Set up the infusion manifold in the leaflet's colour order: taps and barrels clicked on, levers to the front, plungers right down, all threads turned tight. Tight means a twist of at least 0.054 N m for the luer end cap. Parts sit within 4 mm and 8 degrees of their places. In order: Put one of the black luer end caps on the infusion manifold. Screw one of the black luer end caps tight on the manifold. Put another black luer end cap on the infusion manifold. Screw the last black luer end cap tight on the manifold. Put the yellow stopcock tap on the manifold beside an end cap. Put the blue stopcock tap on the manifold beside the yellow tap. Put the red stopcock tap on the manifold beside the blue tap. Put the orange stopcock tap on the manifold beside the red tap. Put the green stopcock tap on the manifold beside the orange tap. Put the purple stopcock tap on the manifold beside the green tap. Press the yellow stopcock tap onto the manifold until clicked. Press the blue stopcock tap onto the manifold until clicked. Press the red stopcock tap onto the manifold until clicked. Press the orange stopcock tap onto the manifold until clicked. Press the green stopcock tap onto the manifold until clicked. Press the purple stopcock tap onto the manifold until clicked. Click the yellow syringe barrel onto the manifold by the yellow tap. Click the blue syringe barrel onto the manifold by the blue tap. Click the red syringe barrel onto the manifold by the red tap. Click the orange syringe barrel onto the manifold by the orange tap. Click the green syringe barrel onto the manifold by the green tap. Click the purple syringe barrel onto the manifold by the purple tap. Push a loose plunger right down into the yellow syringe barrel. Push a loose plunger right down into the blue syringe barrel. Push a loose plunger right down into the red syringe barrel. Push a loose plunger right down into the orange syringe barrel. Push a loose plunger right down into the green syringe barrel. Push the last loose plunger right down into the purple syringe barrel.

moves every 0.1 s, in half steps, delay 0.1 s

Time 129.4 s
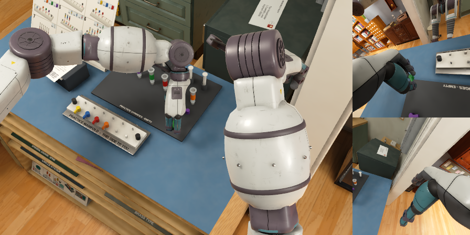C555 R549673383500600501577499564119t521486652i530630654m506630655e536695280 L491778437499600499495501600021t521464653i533423655m509421654e389704449

L470490497500460500500e423490520
L470490497499460498500e424488518
L470490499499458498500
L470490499500458500500
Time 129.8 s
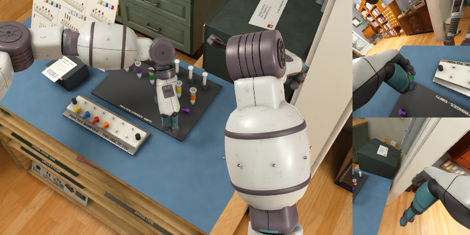C555 R549673383500600501577499564119t521486652i530630654m506630655e536695280 L486776436499600499467501594021t521464653i533423655m509421654e374702453

L470492497500460500500
L470494497499460498500e427484507
L470494499499460498500
L470496499500460500500
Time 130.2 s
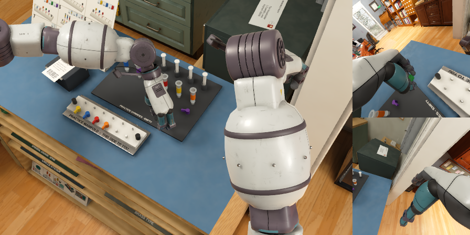C555 R549673383500600501577499564119t521486652i530630654m506630655e536695280 L480774436499600499441500581021t521464653i533423655m509421654e359699455

L470496497500460500500
L470496497500458500500
L470496497501458497500e440476496
L470498497501460497500
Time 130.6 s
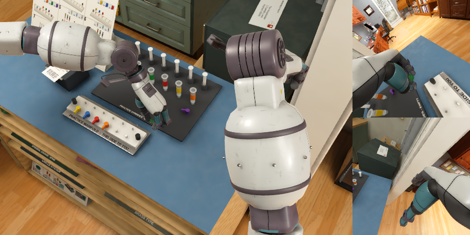C555 R549673383500600501577499564119t521486652i530630654m506630655e536695280 L474774435500600499421500561021t521464653i533423655m509421654e346696455

L472496496500460500500
L470498497500460500500
L472498498500460500500
L470500499502460499500e453480492
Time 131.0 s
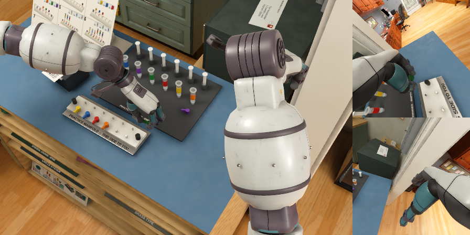C555 R549673383500600501577499564119t521486652i530630654m506630655e536695280 L468773435500600500407500536021t521464653i533423655m509421654e336691454

L472500496502458499500e460482492
L472498496501458497500
L469502495500458500500
L470500499500460500500
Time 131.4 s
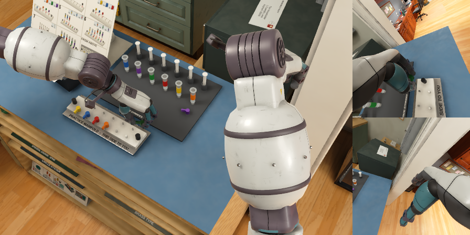C555 R549673383500600501577499564119t521486652i530630654m506630655e536695280 L462773434501600501400501508021t521464653i533423655m509421654e327688452

L472500498500460500500
L472502498500458500500
L472502496502458499500
L470502497502460499500e480508496
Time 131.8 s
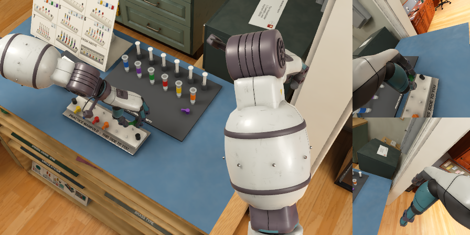C555 R549673383500600501577499564119t521486652i530630654m506630655e536695280 L456773434501600501402501479021t521464653i533423655m509421654e321691451

L470504497502460499500e489504497
L472504496499458498500e495504497
L472506496500458500500
L472502498500460500500
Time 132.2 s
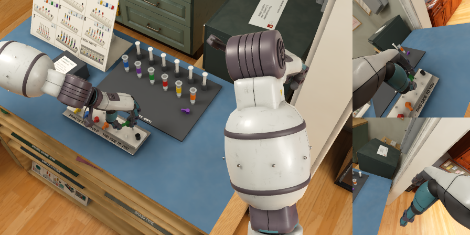C555 R549674383500600500577500564119t521486652i530630654m506630655e536696280 L450774433502600502412502452021t521464653i533423655m509421654e317693450

L470510497500460500500
L472508496502460499500
L474508498502462499500
L476512497500466500500
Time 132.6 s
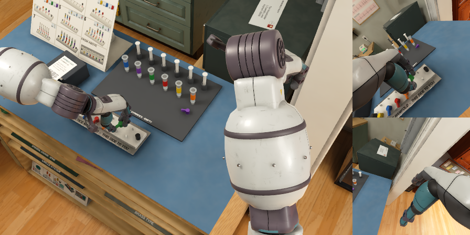C555 R549673383500600501577499564119t521486652i530630654m506630655e536695280 L444775433503600502430503429021t521464653i533423655m509421654e317694451

L480514498500474500500e516500503
L487516498501482502500
L493516498501490502500
L498516501
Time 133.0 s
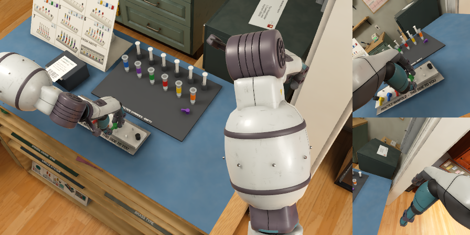C555 R549673383500600501577499564119t521486652i530630654m506630655e536695280 L440777433503600503445504417021t521464653i533423655m509421654e320695451

L500514500
L500510500
hold
hold
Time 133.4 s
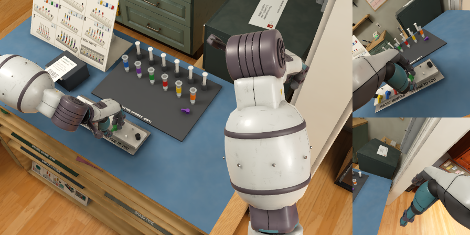C555 R549673383500600501577499564119t521486652i530630654m506630655e536695280 L440780433502600503446503416021t521464653i533423655m509421654e321696452

hold
L500502500500502500500
L500504500499504498500
L500506500501506496500
L500506500
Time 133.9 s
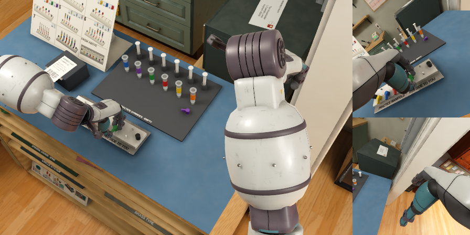C555 R549673383500600501577499564119t521486652i530630654m506630655e536695280 L440781433503600503445504417021t521464653i533423655m509421654e320696451

L500510500499504498500
L500514500
L500516500500500500500
L502514499
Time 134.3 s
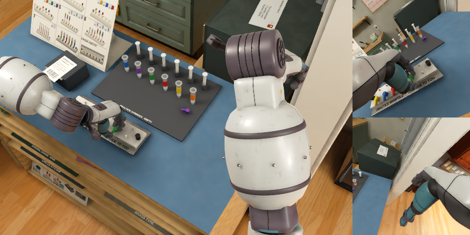C555 R549673383500600501577499564119t521486652i530630654m506630655e536695280 L440783433504600503443504418021t521464653i533423655m509421654e319697451

L500508500
hold
L500502500
hold
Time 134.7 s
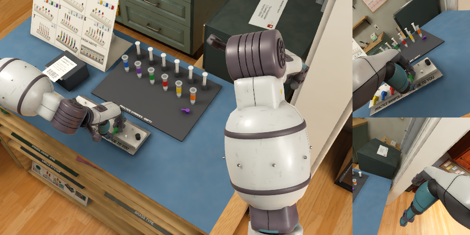C555 R549673383500600501577499564119t521486652i530630654m506630655e536695280 L440784433504600503443505418021t521464653i533424655m509421654e319698451

hold
Lt501495499i500502499m500502500
Lt500499500i500501500m500500501
Lt500501500i500499500m500499500
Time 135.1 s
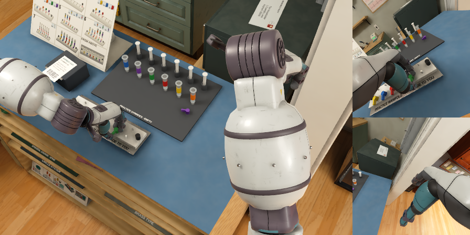C555 R549673383500600501577499564119t521486652i530630654m506630655e536695280 L440784433504600503443505418022t522464653i534423655m509421654e320698451

hold
Lt500501500i500499500m500499499
Lt500501500i500498500m500498500
L500500500t500505500i499494500m500494500
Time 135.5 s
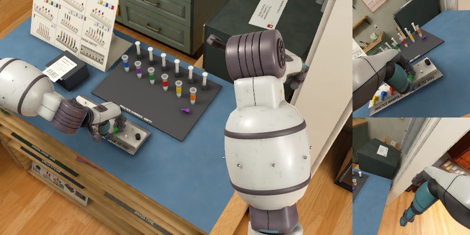C555 R549673383500600501577499564119t521486652i530630654m506630655e536695280 L440784433504600503443505418025t521466654i534422655m509419654e320698451

Lt500507499i499490499m500492500
Lt500504499i500493499m500494500
Lt500501500m500499501
Li501500500m500501500
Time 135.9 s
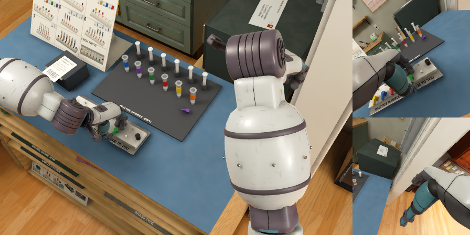C555 R549673383500600501577499564119t521486652i530630654m506630655e536695280 L440784433504600503443505418038t521471653i533413654m509412654e320698451

hold
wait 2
L500494500
L500482500
L507464502500504500500t500501500i500499501m500499501
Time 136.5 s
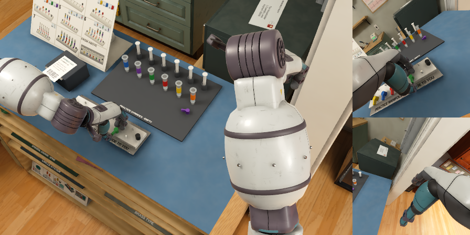C555 R549673383500600501577499564119t521486652i530630654m506630655e536695280 L440784433504600503443505418037t521471653i534414654m509413654e320698451

L519450508500510500500e493478498
L537446518500520500500i500499500m500499500e504470499
L557452526500530500500
L569468533501538502500
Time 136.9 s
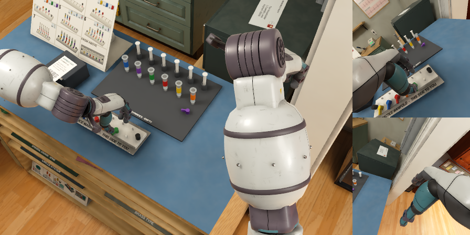C555 R549673383501600501577499564119t521486652i530630654m506630655e536694280 L445774435504600503435505424039t521471653i534413655m509412655e319694451

L579472536500540500500
L577482536500540500500e536480507
L574486535500542500500e544482507
L574488535500542500500e544478507
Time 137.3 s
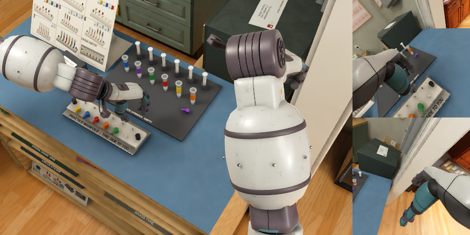C555 R549673383500600501577499564119t521486652i530630654m506630655e536695280 L460769442503600502417504445039t521471653i534412654m509412654e325690452

L576494535499542498500e551484507
L576498535499540498500e559486507
L574506533500540500500e565490507
L577502536500540500500
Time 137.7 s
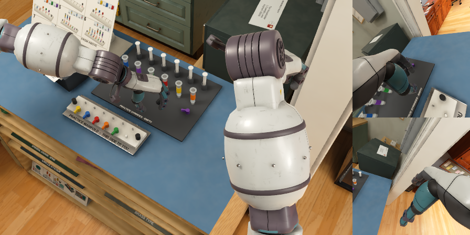C555 R549673383500600501577499564119t521486652i530630654m506630655e536695280 L475768448503600501404503471039t521471653i534412654m509412654e336687454

L577506536499540498500
L576512535499540498500
L574516533501540497500
L566524529502538499500e578540500
